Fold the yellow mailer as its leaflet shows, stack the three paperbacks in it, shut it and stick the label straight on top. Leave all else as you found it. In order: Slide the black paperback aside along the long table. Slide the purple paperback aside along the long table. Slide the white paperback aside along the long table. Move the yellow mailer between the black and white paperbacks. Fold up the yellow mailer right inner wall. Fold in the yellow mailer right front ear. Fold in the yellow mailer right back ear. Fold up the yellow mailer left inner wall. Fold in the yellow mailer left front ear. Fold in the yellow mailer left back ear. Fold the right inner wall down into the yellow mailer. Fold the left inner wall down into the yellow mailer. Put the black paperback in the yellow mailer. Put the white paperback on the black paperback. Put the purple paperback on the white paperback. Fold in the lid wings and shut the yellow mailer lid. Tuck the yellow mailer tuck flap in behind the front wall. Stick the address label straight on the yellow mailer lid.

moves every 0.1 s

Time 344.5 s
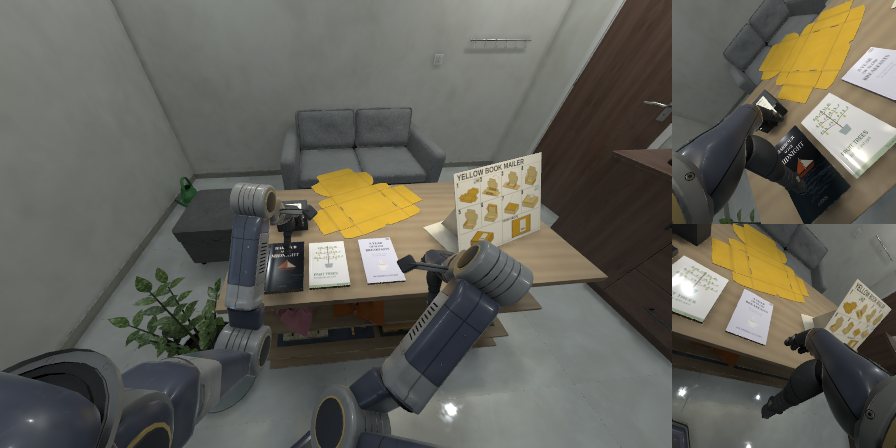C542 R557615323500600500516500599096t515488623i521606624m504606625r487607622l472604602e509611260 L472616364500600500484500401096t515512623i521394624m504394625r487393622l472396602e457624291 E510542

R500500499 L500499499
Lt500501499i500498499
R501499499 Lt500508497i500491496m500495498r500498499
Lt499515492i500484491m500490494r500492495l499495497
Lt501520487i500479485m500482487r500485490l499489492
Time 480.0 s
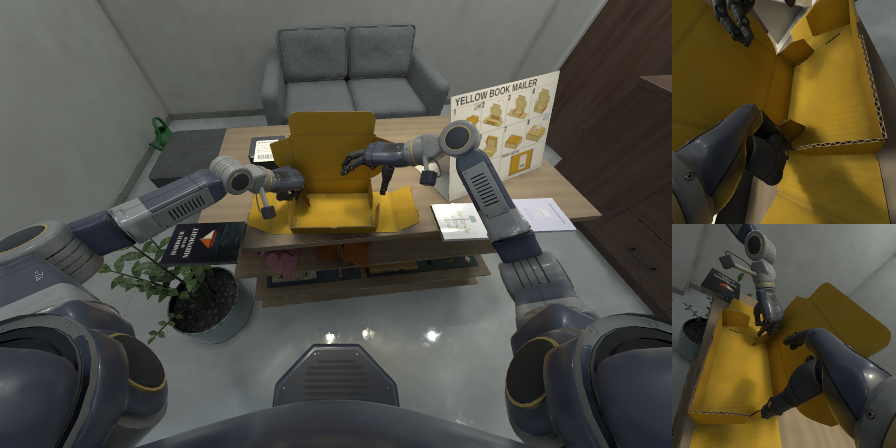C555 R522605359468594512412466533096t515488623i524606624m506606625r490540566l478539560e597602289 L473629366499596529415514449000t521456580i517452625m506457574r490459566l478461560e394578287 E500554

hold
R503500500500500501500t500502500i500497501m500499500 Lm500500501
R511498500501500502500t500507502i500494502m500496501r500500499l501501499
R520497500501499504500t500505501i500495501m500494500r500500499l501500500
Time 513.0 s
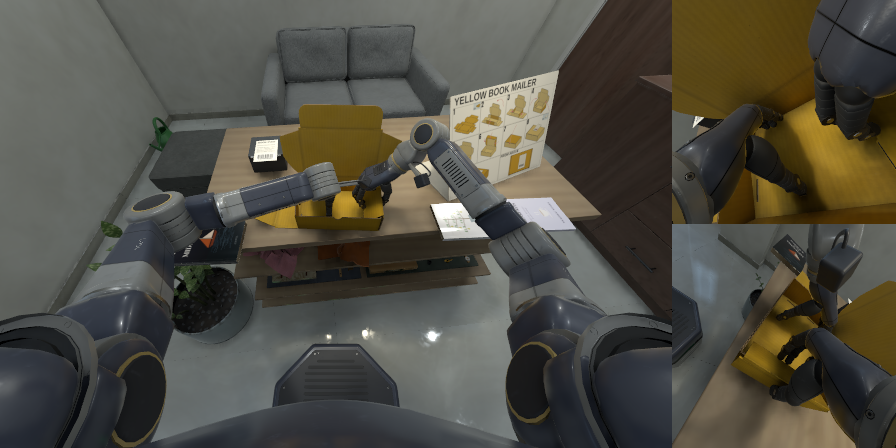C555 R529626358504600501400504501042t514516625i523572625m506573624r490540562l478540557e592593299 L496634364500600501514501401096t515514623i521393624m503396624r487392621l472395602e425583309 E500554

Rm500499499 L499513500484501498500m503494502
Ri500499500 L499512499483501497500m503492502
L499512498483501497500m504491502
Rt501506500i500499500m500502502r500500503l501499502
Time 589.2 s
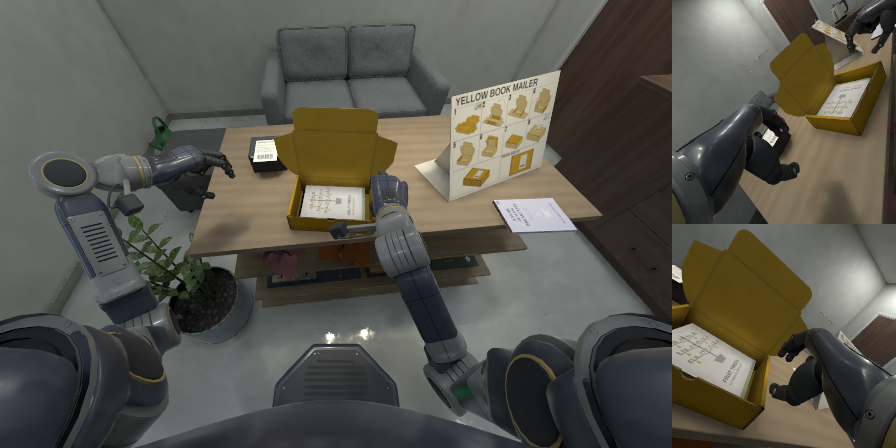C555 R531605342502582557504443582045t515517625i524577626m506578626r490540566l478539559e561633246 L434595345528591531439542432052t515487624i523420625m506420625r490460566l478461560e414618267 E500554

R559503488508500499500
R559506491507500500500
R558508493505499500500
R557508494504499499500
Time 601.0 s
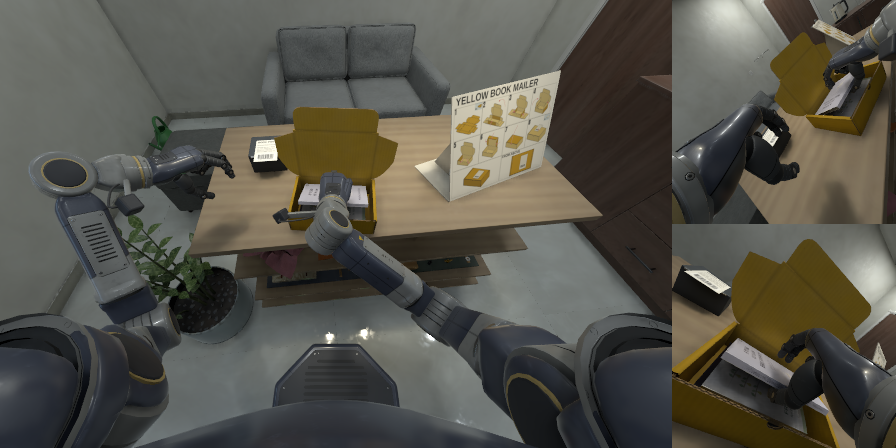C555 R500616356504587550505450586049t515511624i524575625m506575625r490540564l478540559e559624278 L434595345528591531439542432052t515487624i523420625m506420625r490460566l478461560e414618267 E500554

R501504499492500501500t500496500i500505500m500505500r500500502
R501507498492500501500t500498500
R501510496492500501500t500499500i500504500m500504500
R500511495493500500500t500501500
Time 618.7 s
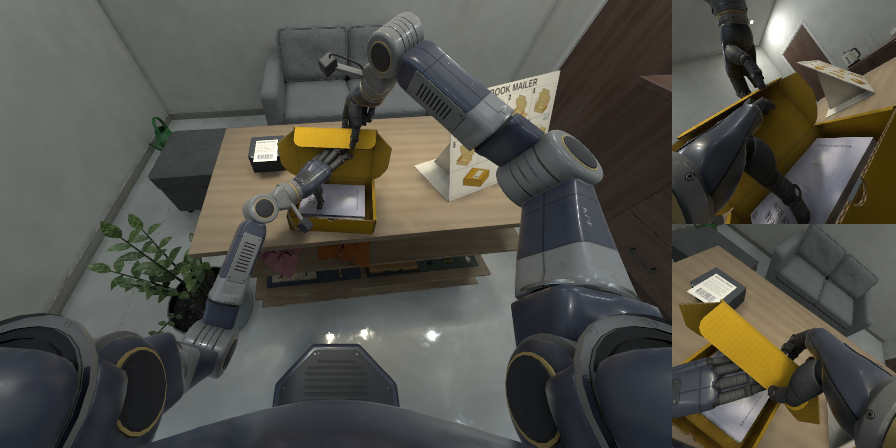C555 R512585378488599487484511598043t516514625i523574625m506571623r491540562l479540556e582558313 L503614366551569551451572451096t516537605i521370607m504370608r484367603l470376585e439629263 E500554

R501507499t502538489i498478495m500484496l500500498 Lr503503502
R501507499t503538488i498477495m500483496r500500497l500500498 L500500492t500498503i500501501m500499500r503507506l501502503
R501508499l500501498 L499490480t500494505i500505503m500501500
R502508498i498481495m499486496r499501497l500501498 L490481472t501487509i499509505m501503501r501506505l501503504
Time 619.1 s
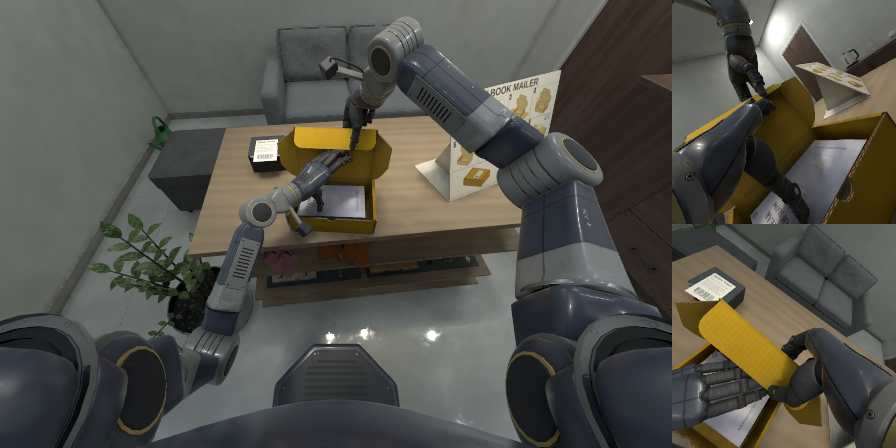C555 R513587378488599488485510598039t516515625i523571625m506567623r491540559l479540553e583558312 L503611360551569551451572451096t515533609i521373609m504372609r488374608l470378587e440630259 E500554

R501505497 L477478471t501478513i499512507m500506503
R501504497r500501498l500501498 L467480473i499509505m500505503l501501501
L460482477t501479509i500511505m500507503r500502502l501500500
L457486485498501500500t500489504i500506503m500504502r500503503l500501501
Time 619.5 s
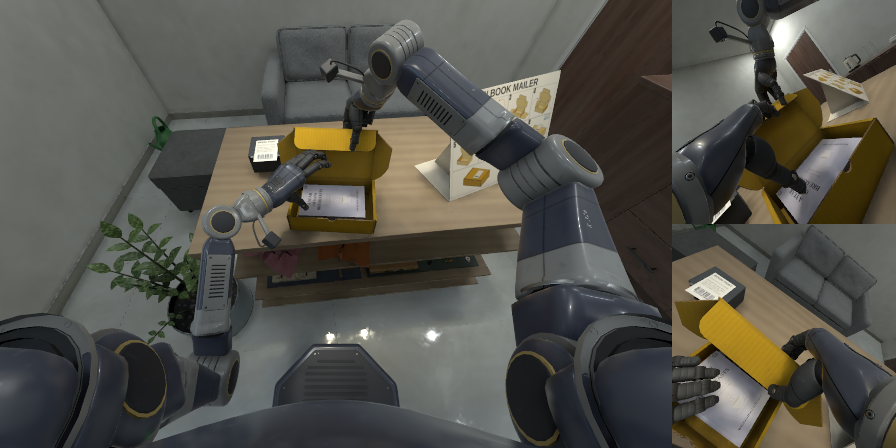C555 R513587378488599489485509598038t517515624i523570625m506567623r490541557l478542551e583559313 L488603350552568552452573452096t516508623i520387616m504380613r488377611l471382591e443632250 E500554

Rt501537489r499501499 L456488494495502501500t499519491i501493498m500498501l500504503
Rt500531492i499485497m500491498 L455488504492503501500t499517494i501498503m500504507r500510507l500511509
R501502499t499526494i499488498m500493499r500502499 L455489513489504501500t500504500i501503505m500507508r500513508l500510508
R500501499t499514498i500494499m500496499r500501500 L456490518488505501500t500494504i500511507m500511508r500514507l501510507
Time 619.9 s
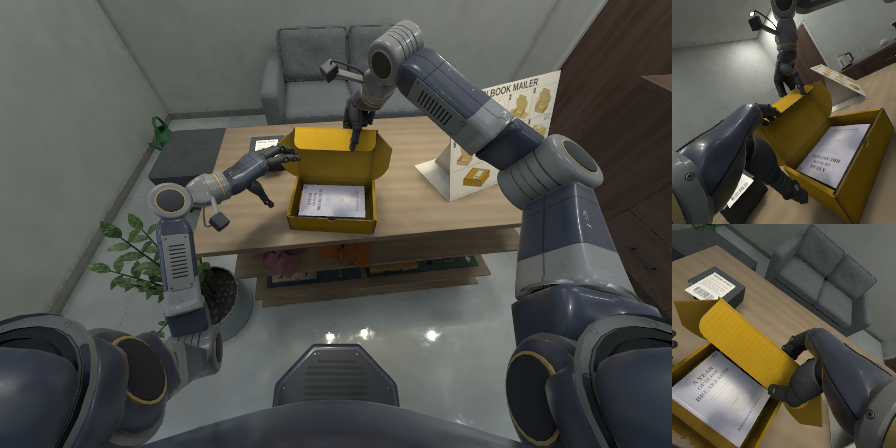C555 R513587378488599489485510598039t517516624i523571625m506567624r490543556l478542551e583559312 L468599352553575539448566445096t515519619i521386620m504385621r488389619l471392600e433629260 E500554

R500500499t499500500i500499500m500499500r500499500 L457490519488505501500t500493504i500514506m500513506r500512503l501505503
R500499499t500499500i500501500m500501500 L458490521488505501500t500494503i500514504m500513504r500512501l500508505e463471534
R500499499499500500500t500498500i500503500m500503500 L459491524488504502500t500490503i500510502m500512502r499506500l500506504
R500498500 L469493530489503502500t500487502i500507500m500512500r499506500l500505503
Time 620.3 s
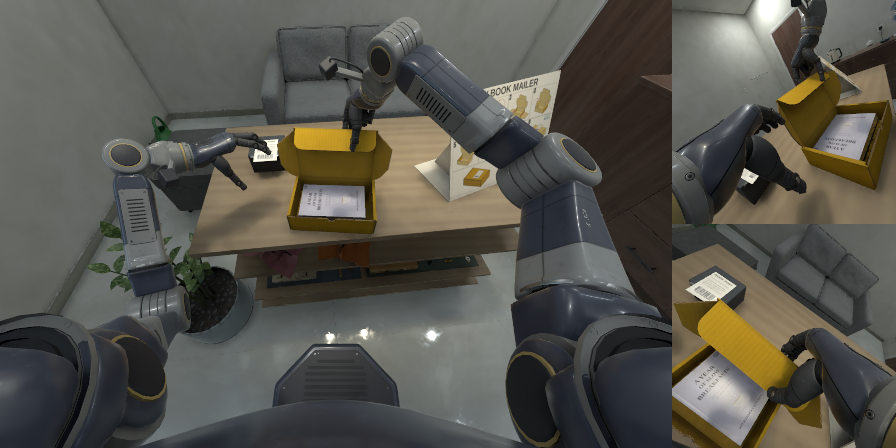C555 R513587378488598487485511598045t516511625i523572625m506569623r490541556l478542551e583558313 L450595362554581521443554438092t515509624i521403625m504401625r487401621l472401605e418616275 E500554

R500497500t500498500i500503500m500503500 L485495539491502501500i500506500m500505500r500506500
R500496499500499501500t500497499i500507500m500509501r500500503l500499501 L498498545492501501500t500489500i500506500m500509500r500506500l500508503
R500495499t500500499m500509501r500499503l501498505 L505500547493500501500t500495500i500507500m500505500r500506500l500508503
R500493499501497503500t499501500i500507500m500510501r500499507l500499504 L513503540491499501500t500489500i500506500m500511500r500506500l501508502
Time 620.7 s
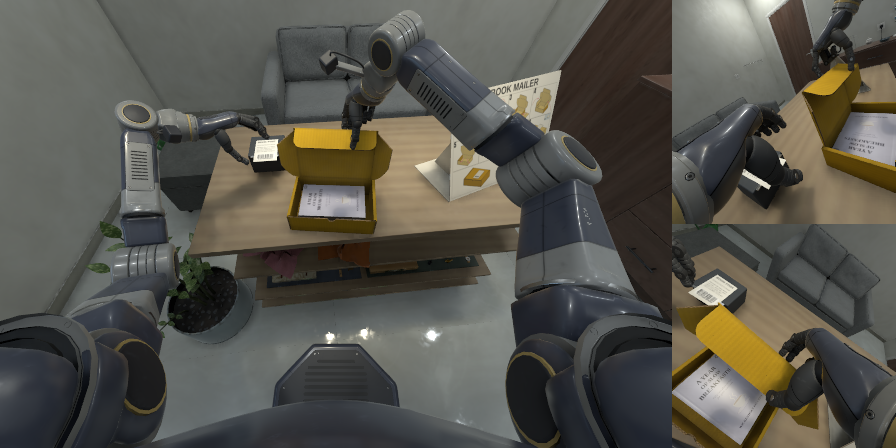C555 R512585378487598487483511598057t516507624i523579625m506578624r490541559l479540554e582558313 L448595381554584508441545432071t515497624i521411625m504410625r487410621l472409608e414600292 E500554

R499490498503493508500t499503500l500499502 L524506529486499501500t500494500i500506500m500505500r500506500l501507501
R500488498504492510500t499507501i500501501m500502501r500499503l500500502 L532508515482499502500t500495500i500506500m500505500r500506500l500507501
R501488499503493510500t499508500r500500502e511506495 L536509502481499502500t500496500i500506500m500505500r500506500
R501489499503493509500t500506500i500498500r500500503l501499504e510506495 L534508496486499501500t500496500m500504500r500505500l500502500
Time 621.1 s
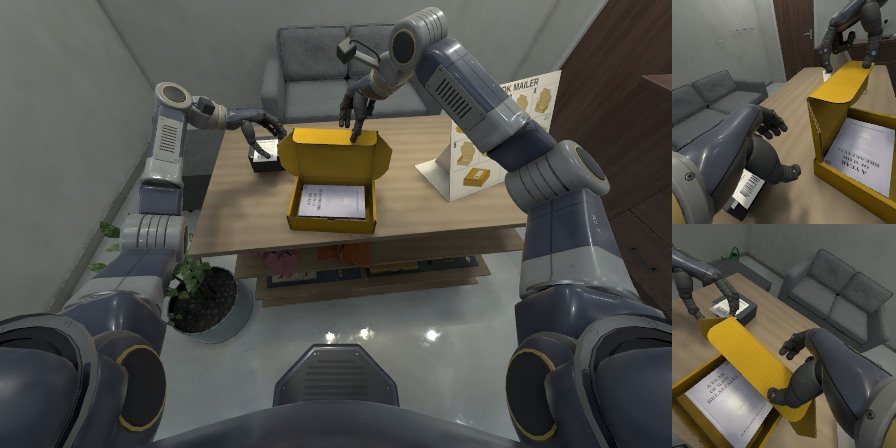C555 R511580378476597489472504596056t515511624i523582626m506582625r490540564l478540557e586560311 L460598386553584488441526423058t515490624i521418625m504417625r487416621l472417610e420590302 E500554

R501489500504493509500t500513499i500493499m500494499r500501500l501500501e506510497 L530504498493499501500t500491500i500505500
R503488502505491511500m500493499r500500497l501501498 L521502499t501483498i500509499m500504499
R508486506506488515500t499498500i500501500m501500500r500500501l500500501 L510500499500500500500t500501500i500499500m500501500
R524487509506488515500m500504501r500500502l500500502 Lt500506500m500499500
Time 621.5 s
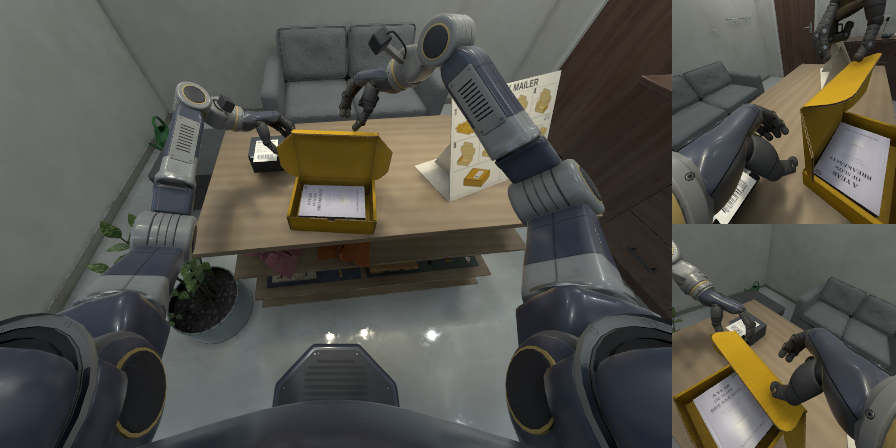C555 R514574380459591491457489590045t515518624i523578625m506578625r490540565l479539558e590567308 L469599386552583483441520422045t515481624i521423625m504421625r487419621l473417609e424590303 E500554

R545492509505491512500t500493501r500500502
R556504507503494509500l500500501e518517486 Lm500499500
R556520504501495507500e516518486
R543533501500496505500
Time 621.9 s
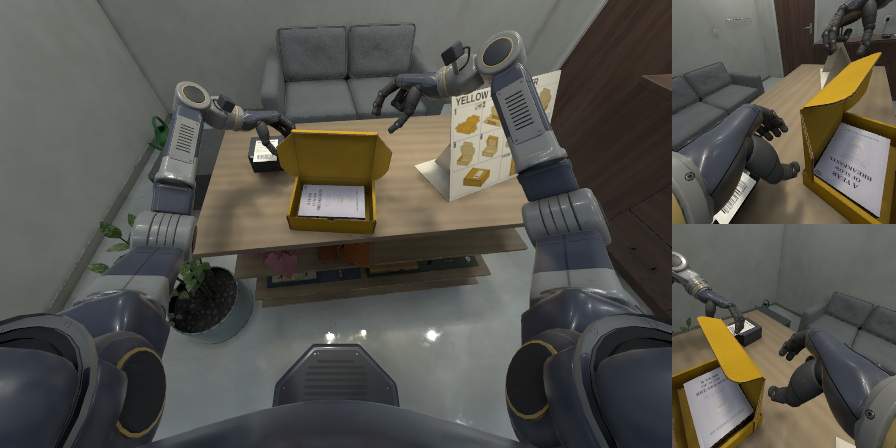C555 R536578384448585490451480585052t515513625i523580625m506581626r490540566l479539559e597575302 L469599386552583483442521422052t515486624i521420625m504420625r487419621l473417609e423590303 E500554

R525544498499498503500
R506545496499499502500
R491538495
R487525495
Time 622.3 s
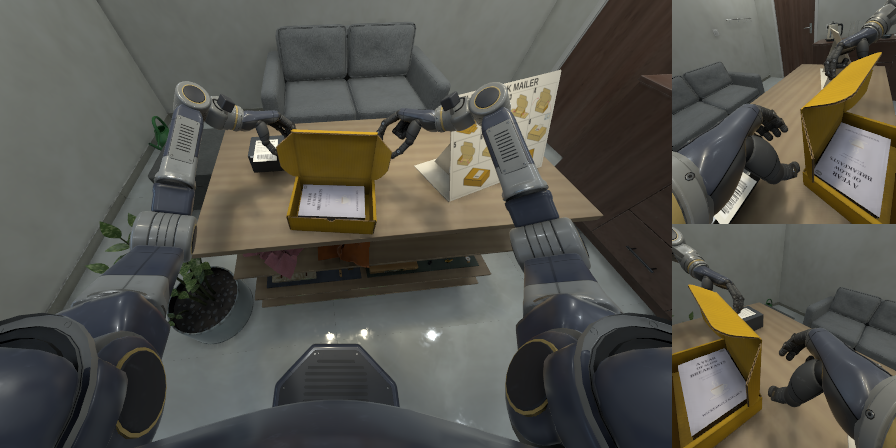C555 R538597382446583488450479584052t515513625i523580625m506581626r490540566l479539560e597588297 L469599386552583483442521422052t515486624i521420625m504420625r487419621l473417609e423590303 E500554

R493510496
hold
hold
hold
hold
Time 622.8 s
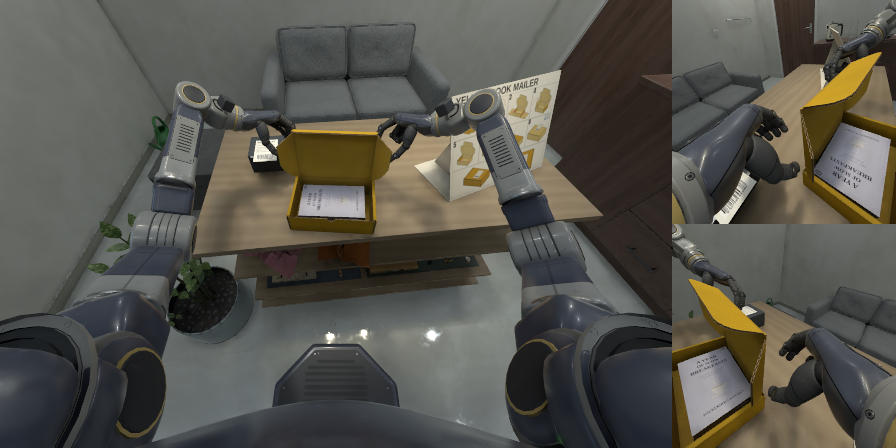C555 R537598382446583488450479584052t515513625i523580625m506581626r490540566l479539560e597590296 L469599386552583483442521422052t515486624i521420625m504420625r487419621l473417609e424590303 E500554

R495497492e504498498 L501495491
R491494485500500499500e506500495 L504490483500501500500
R488493483 L507490482e494505494
R487494486t500501500m500499500 L510493484t500499500i500501500r500501500l500501500e496505495
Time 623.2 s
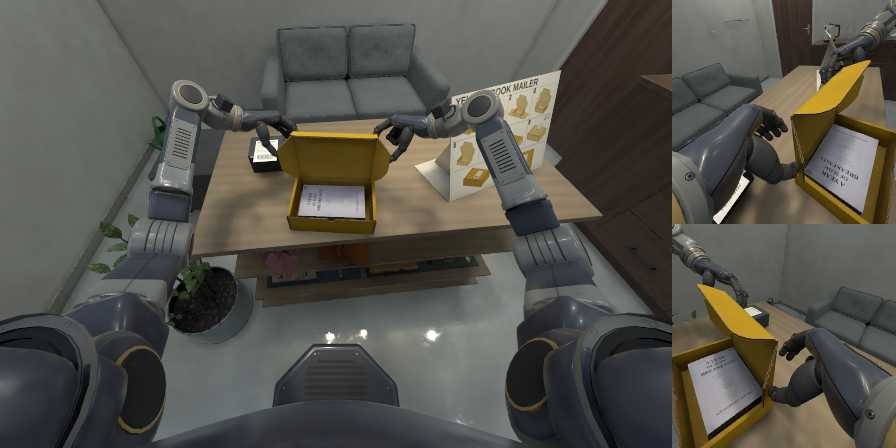C555 R533596376447584489450480584052t514513625i523580625m506581626r490540566l479539560e599590295 L471596380552584483441521422052t515486624i521420625m504420625r487419621l473417609e422593301 E500554

R486495489 L513495487500500500500m500501500e501506497
R486496491501500500500t501503500i500497500m500497500 L513496489501500500500t501496500i500504500m500504500r500504500l500504500
R490497492502500500500t502508499m500497499 L509497489502500500500t501494500i500502500m500501500
R494498491t503517497i500493499m500493498r500500497l500500497 L505499488502500500500t503484498i500507499m500503499r500505500l500504500
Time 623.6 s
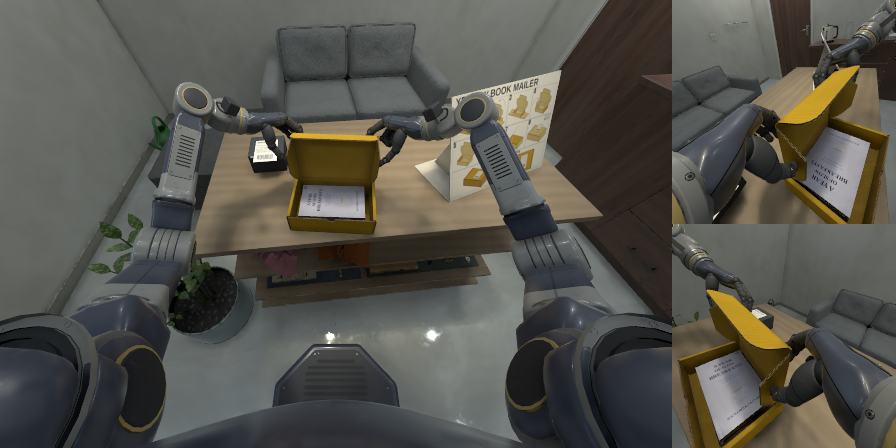C555 R528595373447584490450479584045t513517624i523577625m506577625r490540566l479539559e599592293 L476595375552584484441522422046t512483624i521423625m504422625r487423621l473421609e422596298 E500554

R497499491502500500500t504528494i499488498m500488497l501500497 L503500488502500499500t504473495i500513498m500506499r500504500l500504500
R497500492502500500500t504528493i499486498m500487497r500500497 L503501488503500499500t506464489i499519496m500510498r500504500
R497500492502500501500t503520494i499487497r500500497l501501498 L502503486504500500500t504472490i499518496
R497500492502500500500t503515496i499487498m500492499l500500498 L501506483505501500500t502483495i500516497m500508499r500505500l500505500
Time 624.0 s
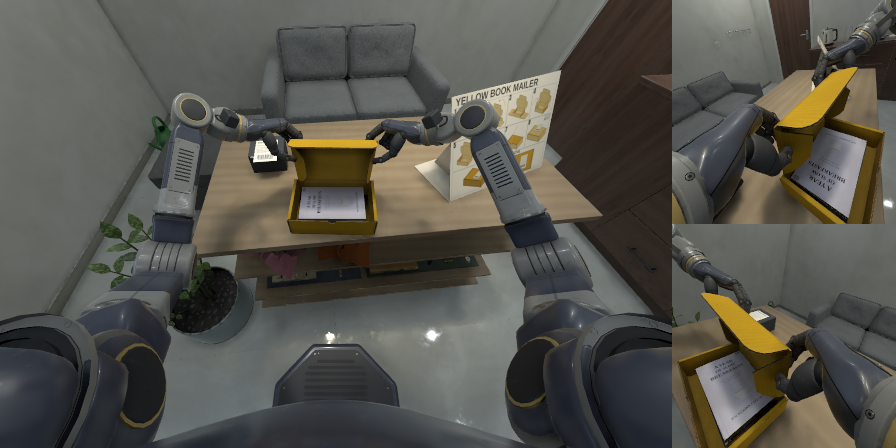C555 R527595370446584492450476583017t514535621i523569624m506563622r490540561l479540556e600594291 L476596370552584490442527423015t516460620i520431624m504432623r487428621l472425609e421602294 E500554

R497503488503500500500t502506499i500490498m500497500r500500497l500500498 L500508481505501500500t499497500i501511498m500504500r500507500l500508500
R498505485505500500500t501503500i500494499m500500501r500500497l500500498 L499511481505501500500t498505502i501507500m500500501
R499508484506500500500t500501500i500498500m500504502l500501498 L500515482505501500500t498507502i500505500m500497501
R499510484506500499500t500501500i500500501m500503501 L500517483505501500500i500503500m500498501
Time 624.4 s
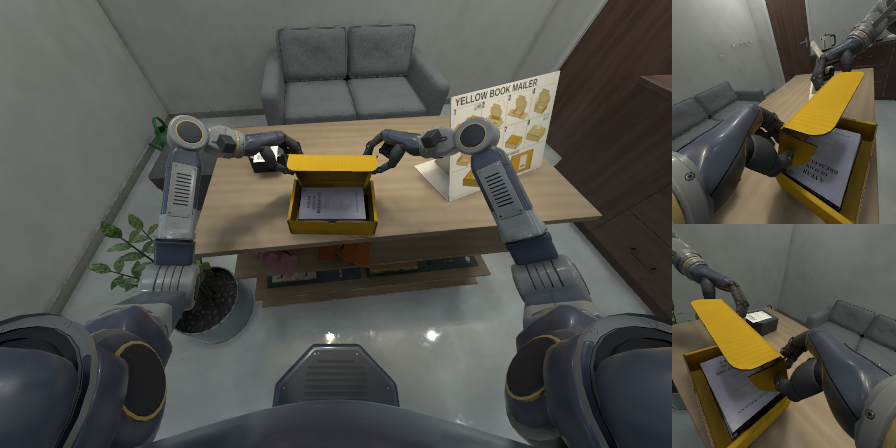C555 R526598364447585499450470581018t514531623i523564624m506563623r490540559l479540553e601600286 L476599364553584497442534426021t514468623i521430625m504433624r488434621l472433609e421610287 E500554

R499511485506499499500i500501500m500499499r500500501l500500501 L500517485505501501500t501497500i500501500m500501500r500499500l500499500
R498512485506499500500t501502500e501515482 L500517487505501501500t502495498i500499499m500501499r500497500l500497500
R498513487506500500500t501501499i500503499m500500499 L501516489505501500500t502497498i500498499m500499499r500496500l500496500
R498513488505500499500t501502499i500501500m500499500 L501515491504500500500t501496499i500501500m500500499r500499500l500499500
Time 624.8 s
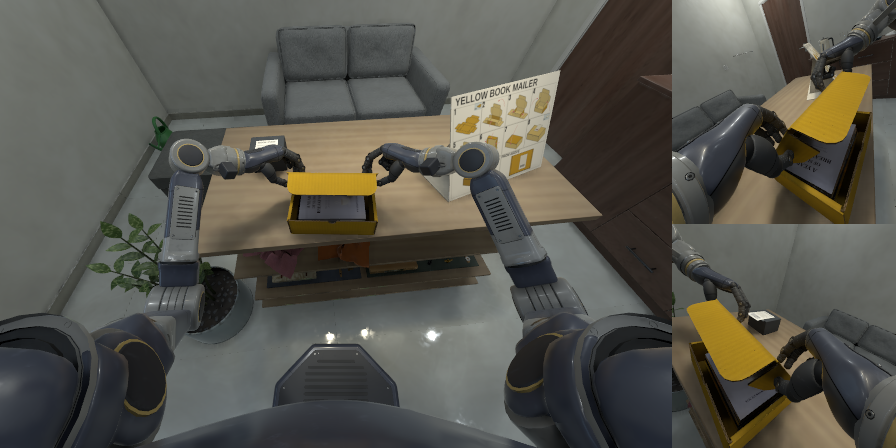C555 R526602359447585506450464578019t513529623i523565624m506562622r490540560l478540554e601607278 L476604359553584503442540429022t515467622i521428624m504432623r487431621l472430609e423617279 E500554

R497514489505500499500t502501499i500502500m500501500 L501514493503500500500t501498500i500501500m500499500r500498500l500498500
R497514491505500500500t502496500i500505501m500505501 L500512494503501500500t501506501i500496500m500496501r500494500l500493500
R498512493504500500500t503492501i500506501m500511502r500500502l501499502 L496507497t501511501i500494500m500493501
R499509493503500500500t504490502i501505501m500513503l501498503 L493502500t501514502i500493501m500492502
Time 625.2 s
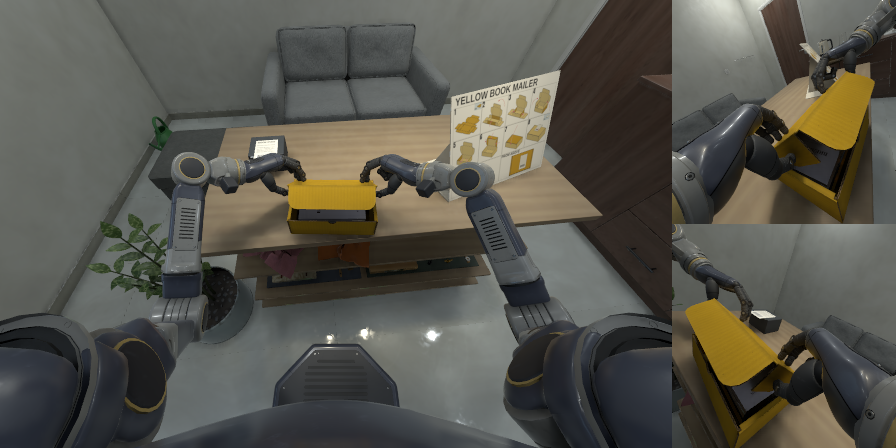C555 R526608355447584513450458575034t513523623i523572625m506571624r490540561l479539555e599613270 L475609357554584507441543431036t515475623i521423625m504426624r487426621l472423609e425620274 E500554

R505501494t504491502i501503501m500511503r500500502 L494499501t501512502i500497501m500497502
R510491493t504491501i500505501m500506501r500500502l500500502 Lt501509501i500502500m500500501
R511478486495502500500t503492500i500505500r500500502 Lt500501500i500505500
R508468478489505500500t500496500i500504500m500501500r500500502l500500502 Lt499497500
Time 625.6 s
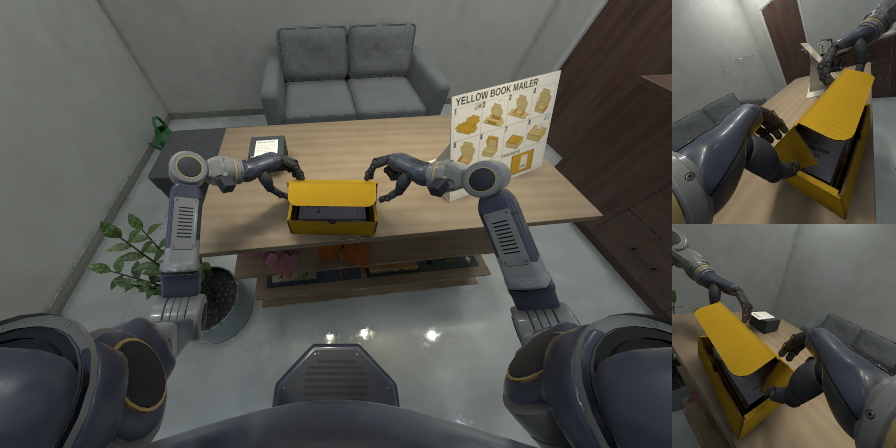C555 R530601350447585510452461579052t517512625i524579625m506579625r491540564l479539558e601613268 L474609357554584507441543431046t516484624i521422625m504425626r487425621l472423609e424620274 E500554

R502463475485508501500i500504500m500503500r500500502e519475514 Li500504500
R491465476484508501500t498499500i500504500m500504500l500500501e517471521 Li500504500
R472480487486504501500i500502500r500501502e503476531 Lt500499500
R454497498489501501500e489483536 Li500505500
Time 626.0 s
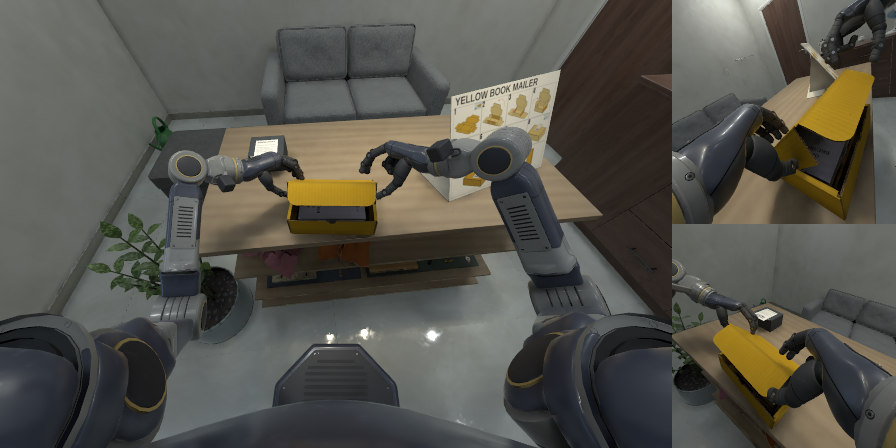C555 R522590342447585496460479589057t515511625i524583626m506582625r491540566l479539559e606602277 L474608358554584507442543431043t515481625i521423626m504425626r487425621l472423609e424620275 E500554

R449507504
R453510505 Li500505499
R461509504502500500500 Li500505499
R469508503503501500500 Li500506499
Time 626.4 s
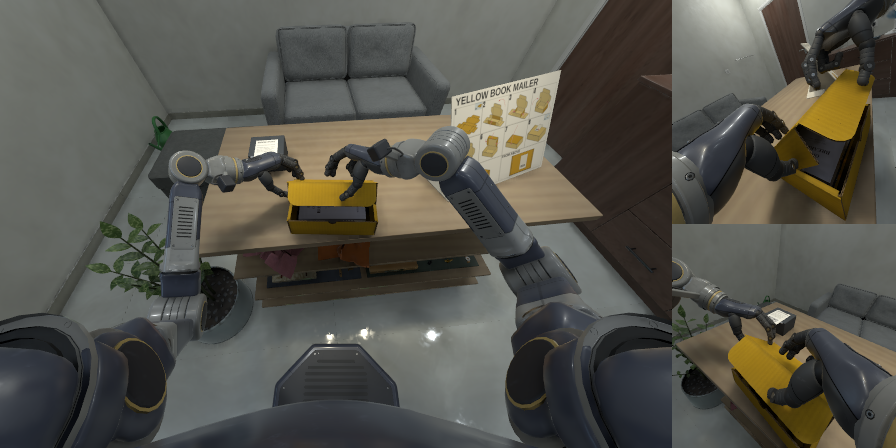C555 R503594344447585494459481589057t515511625i524583626m506583625r491541566l479539559e598600289 L474609357554584507441543431042t515481625i521423626m504425626r487425621l472423609e424620274 E500554

R483505501503501500500
R495501499
hold
Li500506499
hold
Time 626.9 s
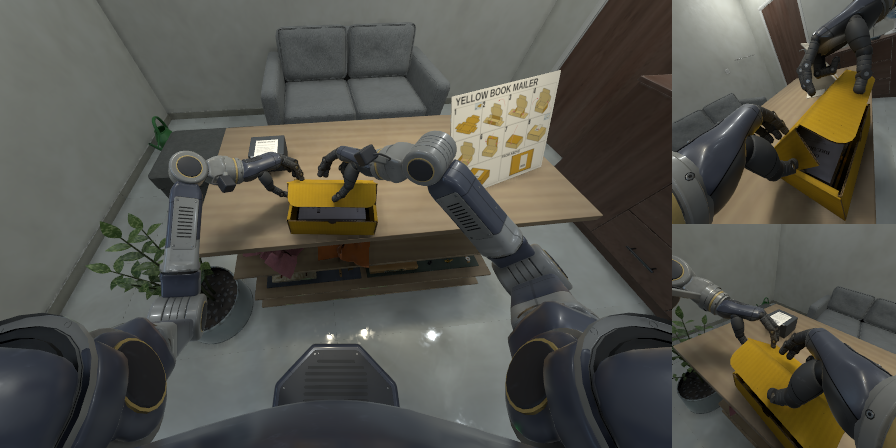C555 R500595345447585496460479589058t515510625i524583626m506583625r491541566l479539559e595601290 L474609357554584507441543431042t515481625i521425625m504425626r487425621l472423609e424620274 E500554

hold
R501505496499498501500t500504500i500499500m500499500r500500499
R502510493498496501500t500508500i500496500m500496500r499500498l500501499e504505492 L499498501501501501500i499506499
R502507494t499501500i500499500m500499500r499500500l500501500 L496491512502504503500
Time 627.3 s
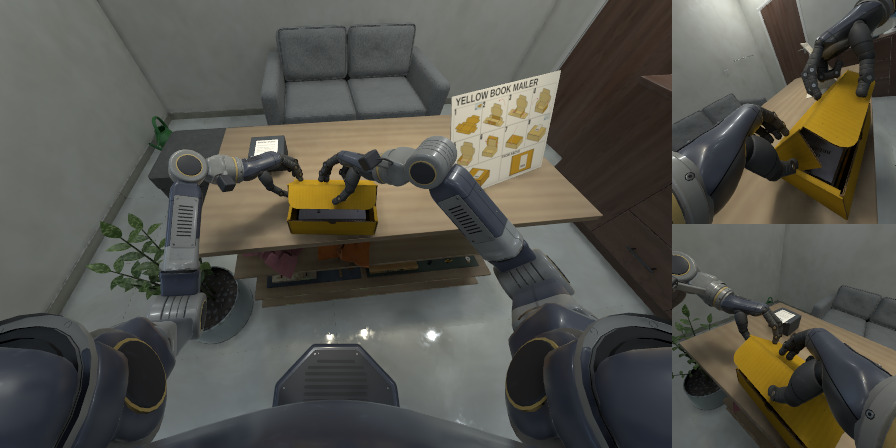C555 R500598343447584493457480588050t516515625i524580626m506580625r490541565l478539559e596602289 L474608359553585506440542432040t515481625i521429625m504425626r487425621l472423609e424620275 E500554

Rl500500501 L494484524503509504500
R500501499500499500500t499496500 L499488528505516507500i500497501
Rm500501500 L506496526508521510500i501495501
L510500523509523511500
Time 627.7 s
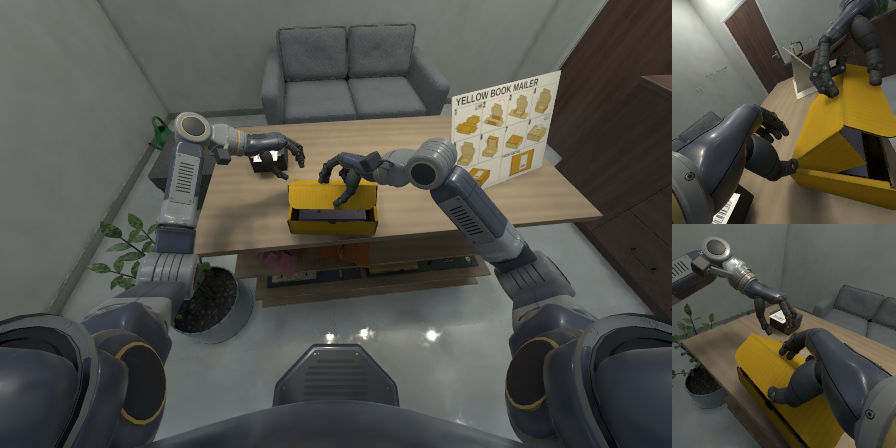C555 R500598343447584493456480588055t515512625i524581626m506582625r490541566l478539560e596602288 L473605369545589502423540451040t515481625i521427625m504425626r487425621l472423609e421606291 E500554

L512502522508524511500
L514504522508524512500i500499500
L517508521508522511500
Rm500499500 L526518516507517508500
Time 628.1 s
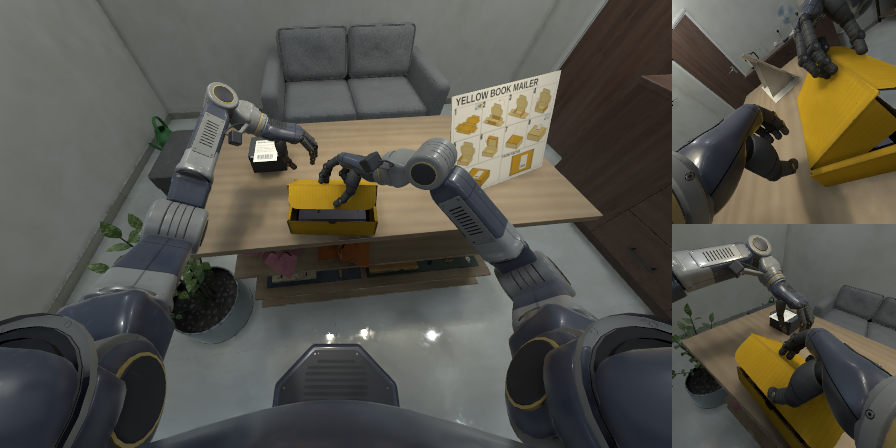C555 R500598343447584493456480588055t515512625i524581626m506583625r490541566l478539560e596602288 L480608380528596499404528490041t515481625i521425625m504425626r487425621l472423609e429587307 E500554

L534528510505511506500
Rt499499499 L533532503503505503500
R500499499501500500500 L527530498501501501500
R499500498505500500500m501498500 L515526494e505511497
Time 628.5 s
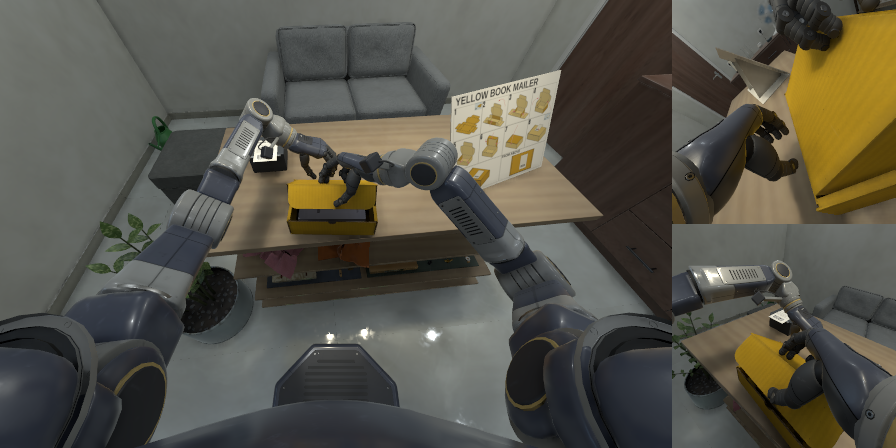C555 R500598343447584494457479587056t515511624i524581626m506582625r490541566l478539560e596602288 L494622381524597500403524498041t515481625i521425625m504425626r487425621l472423609e440585310 E500554

R499502498509500500500t499501500m500499500 L505521491
R500503499510500499500 L500511492
R500503498511500499500t500501501 L500503493
R500504499514500500500t500508500i500496499m500496499r500500499l501500499 L500500495
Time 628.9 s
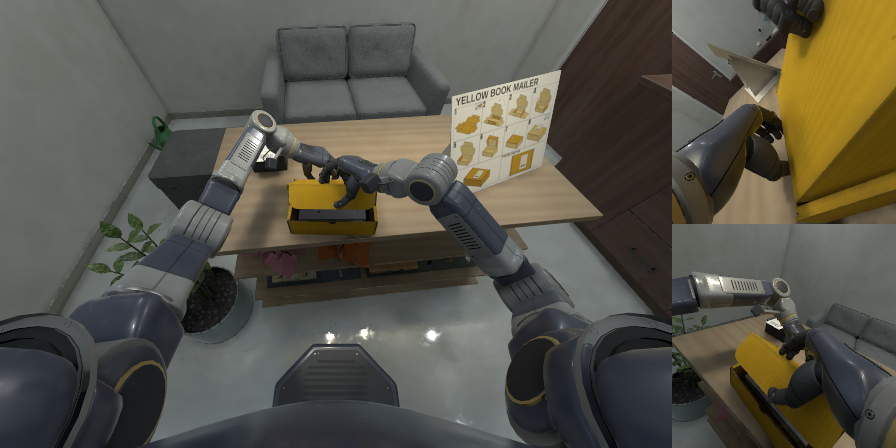C555 R501599343447584508456465583055t515512624i524581626m506581625r490541566l478539560e596606283 L494626379524597501403524498041t515481625i520425625m504425626r487425621l472423609e438590308 E500554

R500505500516500500500t500509500r500500497l501501498
R501505503511500500500i500496500
R501505506t499506499i499495500m500497500l500500498
R501507509495500500500t499506499m500497500r500500499
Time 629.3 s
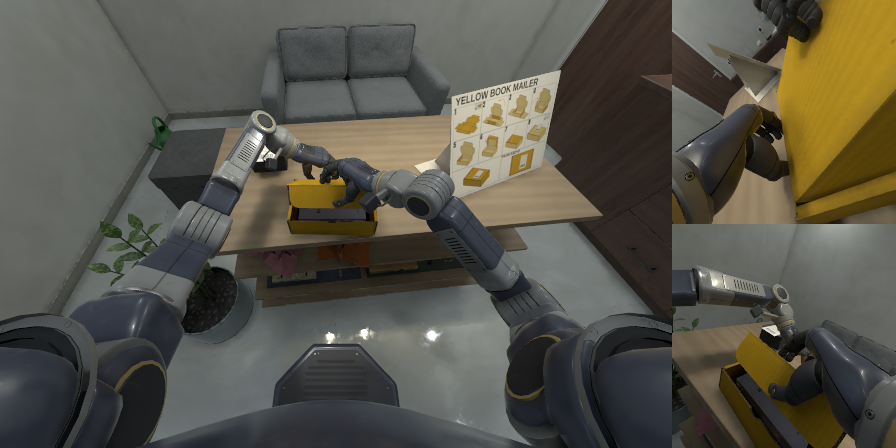C555 R501600345447583519456454577046t517517624i524578625m506577624r490541563l479540557e596611278 L494626379524597501403524497041t515481625i520425625m504425626r487425621l472423609e438591308 E500554

R501509510489500500500t499506499i499496500m500497500 Li502500500
R501514503495500500500t498506499i500497500m500497500e501499500
R501519495503500500500e500511483
R501518492505501500500r500500499
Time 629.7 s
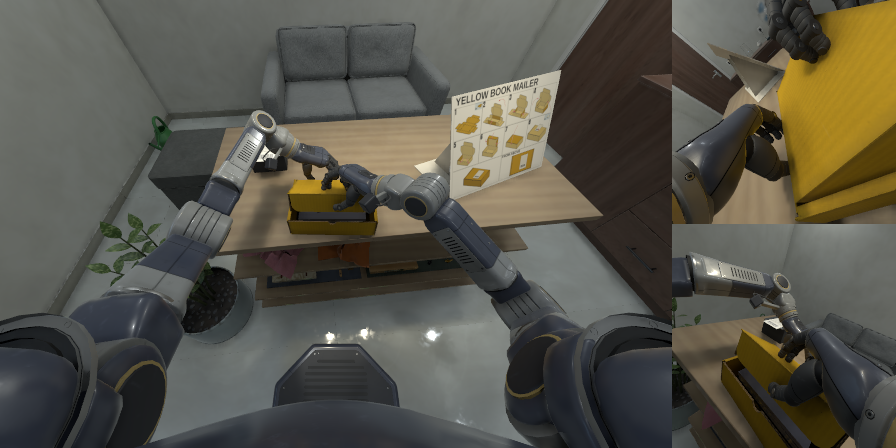C555 R501607345447583515457458580043t517518624i524575625m507576625r490541563l478539557e596612276 L494626379524597501403524497041t515481625i521425625m504425626r487425621l472423609e438591308 E500554

R501516493504501499500
R500515494501500499500
R500513495498500500500l501501499
R500509496
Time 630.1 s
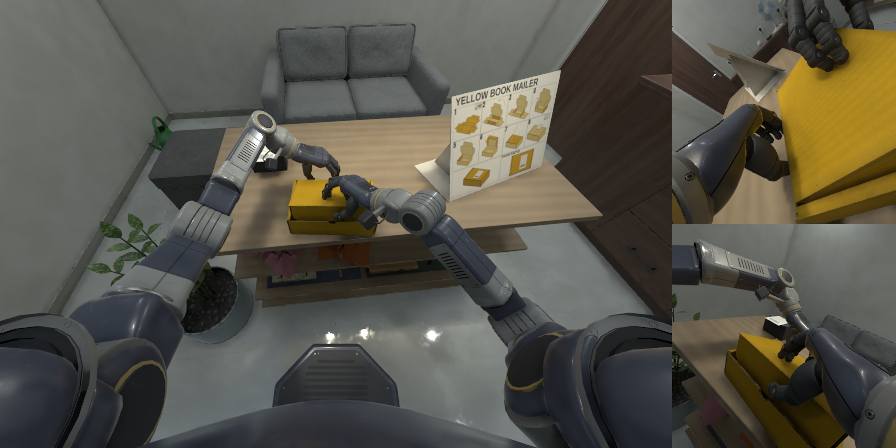C555 R501612343446583517457456579042t517518624i524574625m507577625r490540562l479540556e594617269 L494626379524597501403524497041t515481625i521425625m504425626r487425621l472423609e438591308 E500554

R500504498498500499500
Li502501501
hold
R500502500498500499500
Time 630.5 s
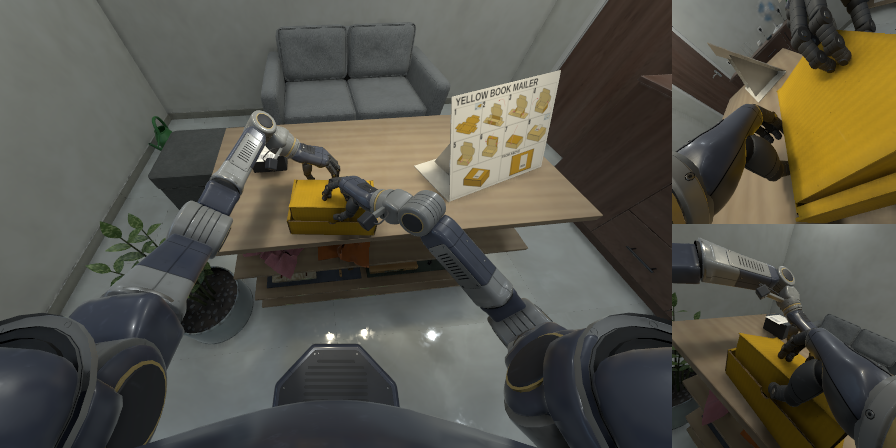C555 R501612342447583516457457579043t517518624i523574625m507577625r490541562l479540556e594617269 L494626379524597501403524497042t515481625i521425626m504425626r487425621l472423609e438591308 E500554

R499502499492501497500t498504500m500497500r500500501l500500501
R497503498486503495500t498501500i500502500m500498500r500500502l500500502
R497503498486503494500t498499500i500503500m500499500 Li501501499
R497502498489503495500i500503500r500500502l500500502
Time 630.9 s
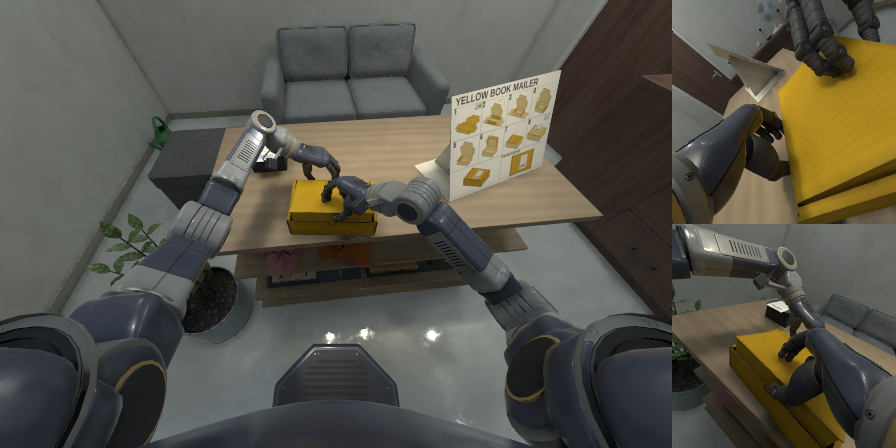C555 R501613342453588504458474587045t516517624i523576625m507577625r490541564l479540558e593613277 L494626379524597501403524497041t515481625i521426626m504425626r487425621l472423609e438591308 E500554

R498502498490503495500t499499500r500500502 Li501500499
R498503497490503495500m499500501r500500502l500499501
R498502498490503496500m499499501
R498502498490502495500t500501500m499500500l501499501
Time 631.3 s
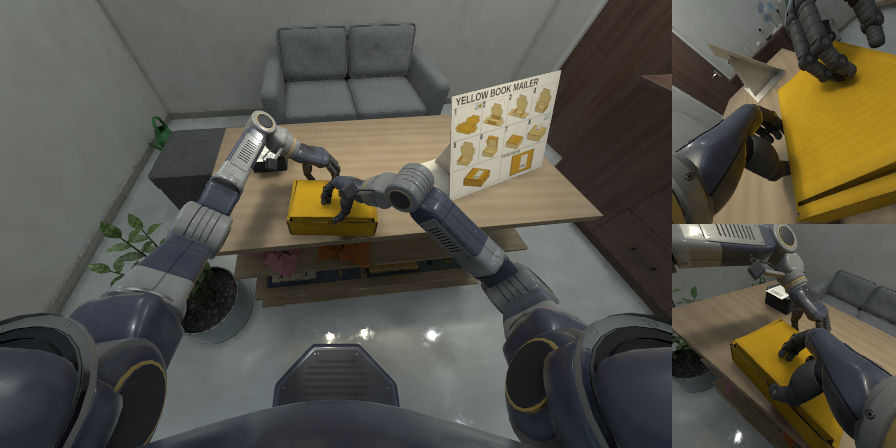C555 R500614341459591493461490591046t515516624i524577625m506578626r490541566l478539559e592609284 L494626379524597501403524498041t515481625i522426625m504425626r487425621l472423609e438591308 E500554

R498502499490502495500m500498500e497485519
R498503499491503495500m500499499 Li500500501
R498505500490503495500t500506499i500497500m500496499r500500499l500500499
R497505500490503495500t501514498i500493500m500492499r500500497l500500498
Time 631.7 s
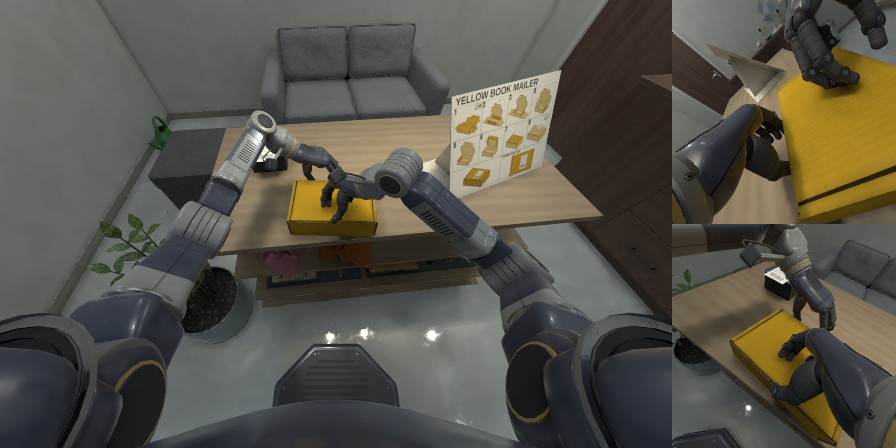C555 R500616341466592480465507593041t515521624i523575625m506577624r490540565l479539559e590603292 L494626379524597501403524498042t515481625i521425626m504425626r487425621l472423609e438591308 E500554

R498506500494502497500t502522495i499490498m500489498l501500497
R499507499t500495501i500501500m500500501r500500501l500500501 L500499499
L499493502
R501499498t499490502i501502501m500504503 L498484505501501500500
